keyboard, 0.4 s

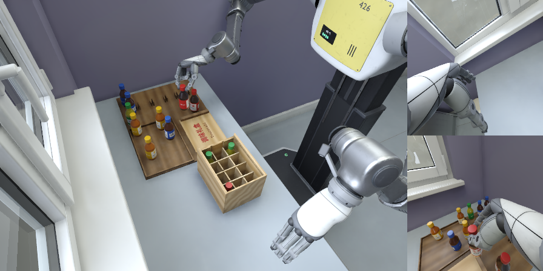R -82 750 905, -26 77 -59, -92 0 40, 8, tips 16 33 134, 16 67 135, 7 48 69, -11 45 61. L 216 632 246, 0 100 0, 81 0 58, 104, tips 9 10 133, 25 -112 135, 7 -113 135, -11 -113 131. Base. Camera 964, 0 76 65, 100 0 0

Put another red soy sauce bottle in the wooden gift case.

R> d46 r15 s67 q17 x8
